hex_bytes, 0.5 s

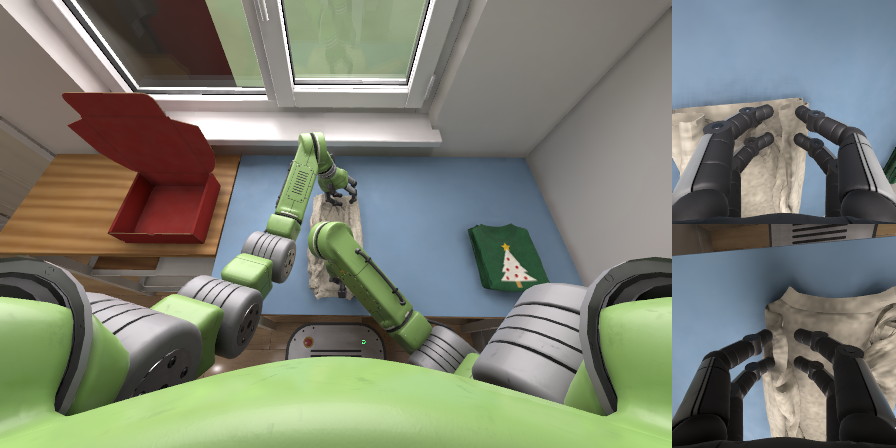R 43 710 205, 21 98 -1, -98 21 0, 23, tips 18 -20 147, 18 19 147, -18 19 147, -18 -19 147. L 32 712 481, 38 93 0, 93 -38 0, 23, tips 18 20 147, 18 -20 147, -18 -20 146, -18 20 146. Base. Head 0 62. Camera 743, 0 88 47, 100 0 0

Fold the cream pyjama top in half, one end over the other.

7FA8817D3800800800CF88008008008008008008008008008008008007FB7F775181D8077E4D09800800800800800800800800800800800800800800800800800
